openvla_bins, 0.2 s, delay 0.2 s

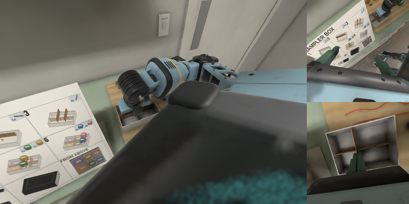R -82 48 515, -12 44 89, 90 -33 29, 1. L -284 114 91, -2 6 100, 90 44 -1, 110. Base. Head -49 49. Camera 1375, 0 -66 -76

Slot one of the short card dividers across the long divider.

128 128 128 128 128 128 0 128 128 128 128 128 128 255 128 128 128 128 128
